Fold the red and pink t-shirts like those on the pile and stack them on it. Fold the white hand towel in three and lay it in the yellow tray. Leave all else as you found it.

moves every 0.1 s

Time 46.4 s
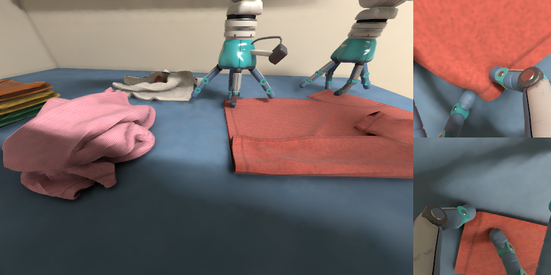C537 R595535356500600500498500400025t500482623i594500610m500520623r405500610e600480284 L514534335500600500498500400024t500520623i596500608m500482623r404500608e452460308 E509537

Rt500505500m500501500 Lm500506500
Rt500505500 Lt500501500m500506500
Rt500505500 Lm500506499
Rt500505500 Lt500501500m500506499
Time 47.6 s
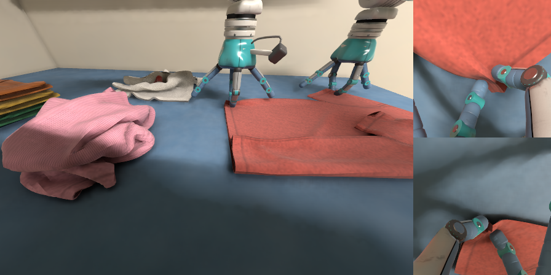C537 R595535356500600500498500400005t500501622i594500610m500519622r404500609e600480284 L514534336500600500498500400006t500521623i596500608m500502624r404500608e452460308 E509537

R500502500t500522480i495500504m500465475r506500505 L500502498t500473483m500535463r505500504
Ri495500504m500468477r506500505 L499501499t500476485i495500504m500531468r505500504
R500501500i495500504r505500504 Lt500477486i495500504m500531469r505500504
Ri495500503r505500504 Li495500504r505500504
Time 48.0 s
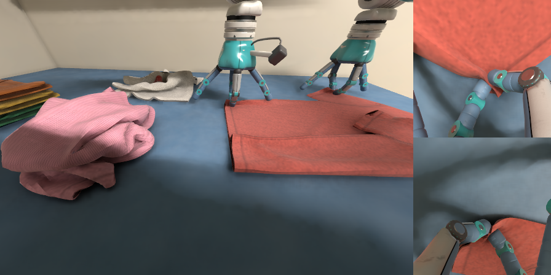C537 R595536356500600500498500400000t500503620i589500615m500517620r410500614e600480284 L514535335500600500498500400000t500517621i590500613m500504622r409500612e452460308 E509537

R500502500r505500503 L499502499i494500504r505500504
Ri497500502 Li494500504r506500504
Ri495500503r503500502 Li494500504r506500504
Ri494500503r505500503 L500503500i494500503r506500503
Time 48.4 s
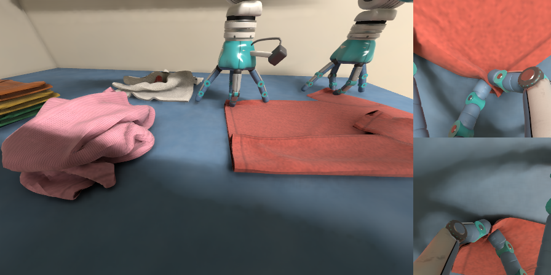C537 R595536356500600500498500400000t500503620i584500618m500517620r415500617e600480284 L514535335501600500498500400000t500517621i584500618m500504622r415500617e452460308 E509537

Ri496500502r505500503 Li494500503r506500503
Ri497500502r503500502 L499502499r506500503
Ri496500502r502500501 Li495500502r506500503
Ri497500501
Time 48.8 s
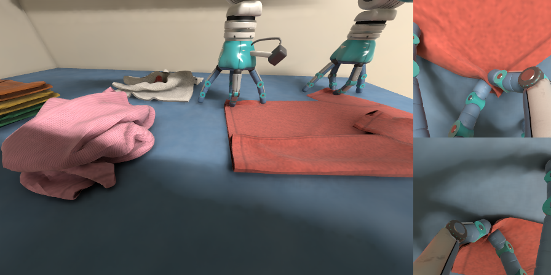C537 R595536356500600500498500400000t500503620i579500621m500517620r419500620e600480284 L514535335501600500498500400000t500517621i578500621m500504622r422500620e452460308 E509537

Ri499500500
Ri499500500r501500500
Ri498500501
Rr502500501
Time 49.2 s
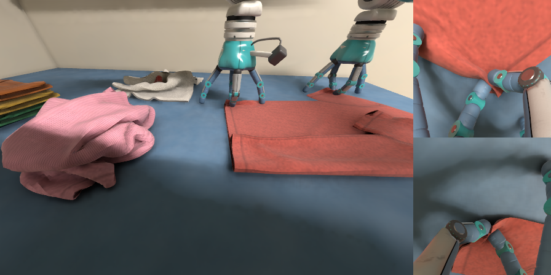C537 R595536356500600500498500400000t500503620i577500621m500517620r421500621e600480284 L514535335501600500498500400000t500517621i576500621m500504622r424500622e452460308 E509537

Rr503500501
R500503500
hold
hold
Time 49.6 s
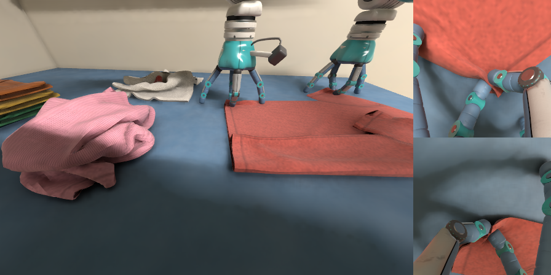C537 R595536356500600500498500400000t500503620i575500622m500517620r424500622e600480284 L514535335501600500498500400000t500517621i576500621m500504622r424500622e452460308 E509537

R500496498 L500501499
R500489497 L499498498
R501483495 L499496497
R500480493 L499494497
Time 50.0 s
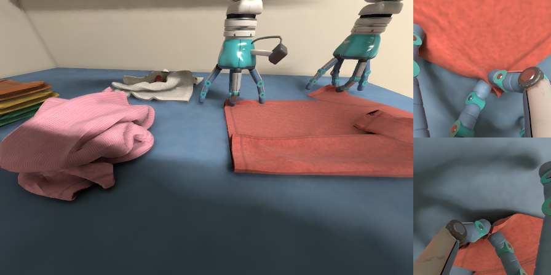C537 R595532355500600500498500400000t500503620i575500622m500517620r424500622e603479282 L514534335500600500498500400000t500517621i576500621m500504622r424500622e451459307 E509537

R500480491 L500492497
R499480489 L500492496
R499480487 L500492495
R500479486 L500491495
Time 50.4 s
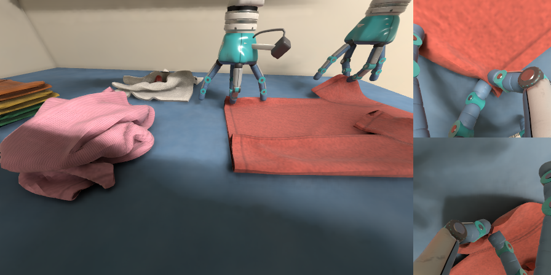C537 R595524351500600500498500400000t500503620i575500622m500517620r424500622e609477279 L514531333500600500498500400000t500517621i575500622m500504622r424500622e450457307 E509537

R500479483 L500491494
R499479481 L499492493
R499480478 L499492492
R499481475 L499492492
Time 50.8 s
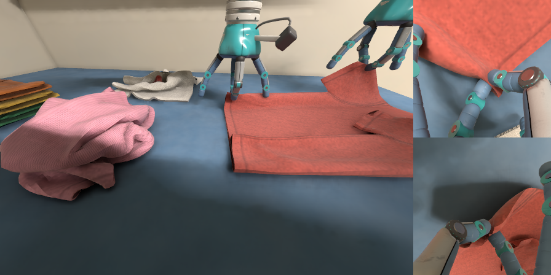C537 R595516343500600500498500400000t500503620i575500622m500517620r424500622e616475274 L514528331500600500498500400000t500517621i575500622m500504622r424500622e449455307 E509537

R499483473500500500500e521488483 L499492491
R499485471e522484481 L500493490500500501500
R498487469e520490481 L500494490
R498490468 L500495489
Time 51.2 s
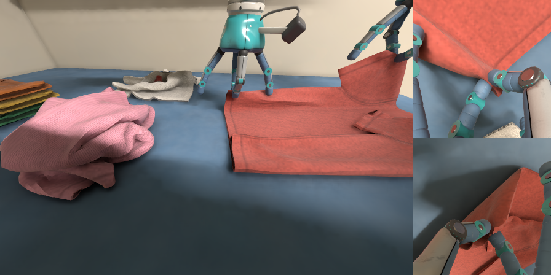C537 R595510331500600501498501400000t500503620i575500622m500517620r424500622e626470267 L514526327499600500498500400000t500517621i575500622m500504622r424500622e449452307 E509537

R499494468 L499495490
R499498468 L499497489
R499501469 L499498490
R499504471 L500499490
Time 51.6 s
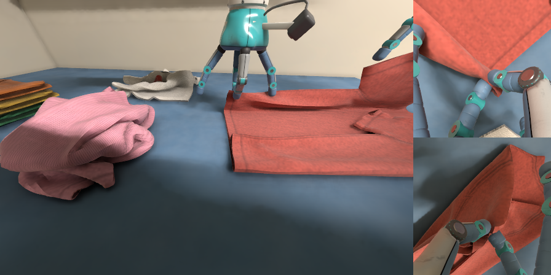C537 R594509319500600501498501400000t500503620i575500622m500517620r424500622e633470258 L514525323500600500498500400000t500517621i575500622m500504622r424500622e447450307 E509537

R499507472 L500501490
R499509474 L500502491
R499511477 L499502492
R499513480 L499503493
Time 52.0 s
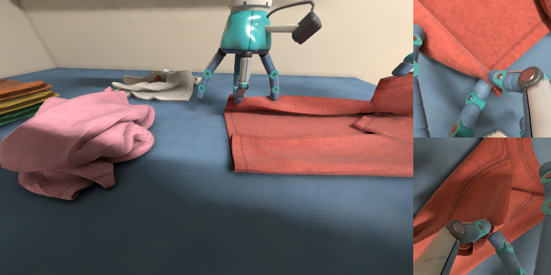C537 R594513307500600500498500400000t500503620i575500622m500517620r424500622e638471250 L514526319499600500498500400000t500517621i575500622m500504622r424500622e447450307 E509537

R499514483 L499504494
R500514485 L500504495
R499514488 L500503495
R499514489 L500503496
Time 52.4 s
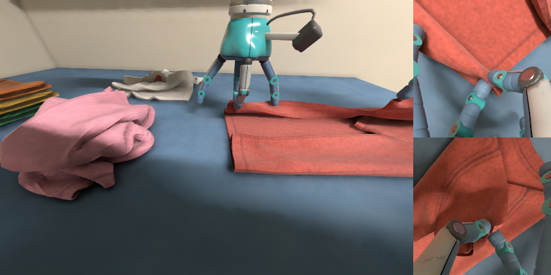C537 R594520300500600500498500400000t500503620i575500622m500517620r424500622e640472245 L514528317500600500498500400000t500517621i575500622m500504622r424500622e447451307 E509537

R500514491 L499504497
R500514493500500499500 L499504497
R500514494 L500503497
R499513495 L500503498
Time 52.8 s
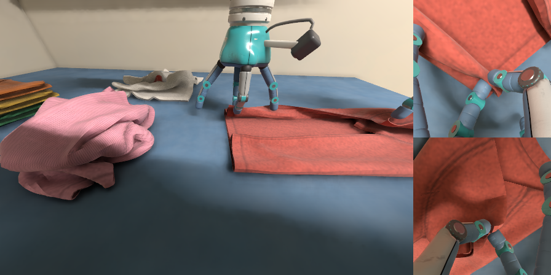C537 R594526298500600500498500400000t500503620i575500622m500517620r424500622e641475242 L514530316499600500498500400000t500517621i575500622m500504622r424500622e448452307 E509537

R500508497
hold
L500499499
R500498499
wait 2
